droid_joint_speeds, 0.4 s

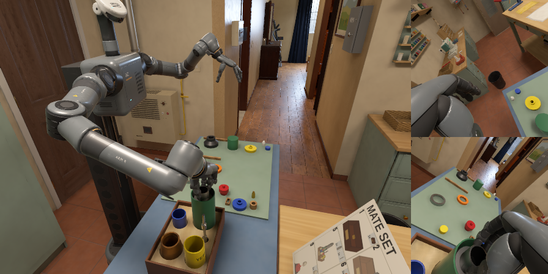R joints 24 85 -40 67 -45 74 83, 501 -464 190, 0 4 -100, 34 94 3, 31, tips 17 22 123, 26 69 125, 6 69 124, -14 43 57. L joints 42 60 -21 125 53 -96 51, 567 215 376, 0 0 -100, -100 0 0, 96, tips 17 13 122, 29 -106 123, 6 -107 125, -18 -107 121. Torso joints 802. Base. Camera 589 -1009 663, -12 88 -46, 99 11 -4

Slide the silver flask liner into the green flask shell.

[0.02, 0.01, 0.00, 0.00, 0.00, 0.02, 0.02, 0.83, 0.000, 0.000, 0.000, 0.000, 0.000, 0.000, 0.000, 0.000, 0.000, 0.000, 0.000, 0.000, -0.01, 0.00, 0.01, 0.01, 0.00, 0.00, 0.00, 0.00, 0.000, 0.000, 0.000, 0.000, 0.000, 0.000, 0.000, 0.000, 0.000, 0.000, 0.000, 0.000, 0.000, 0.000, 0.000, 0.000]
